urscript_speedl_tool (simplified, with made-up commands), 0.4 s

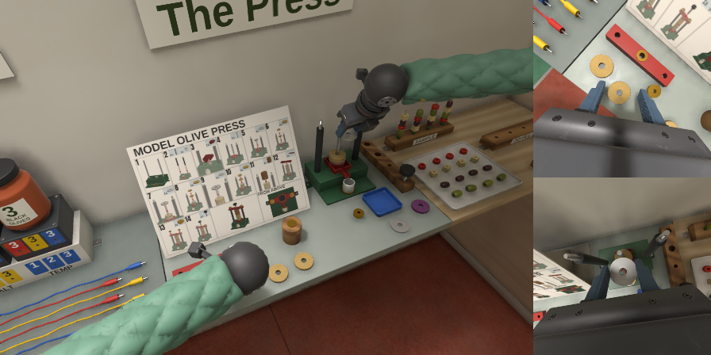R 192 523 727, -19 87 46, 93 0 38, 45. L -145 669 364, -38 87 33, 65 0 76, 58. Base. Camera 725, -4 69 73, 100 6 0

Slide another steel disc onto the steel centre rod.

right: speedl(in_tool([0.062, -0.002, 0.054, 0.00, 0.00, 0.00]), a=5)
right: rq_move(163)
left: speedl(in_tool([-0.034, 0.001, 0.062, 0.00, 0.00, 0.00]), a=5)
left: rq_move(121)
set_base([0.000, 0.000, 0.000])
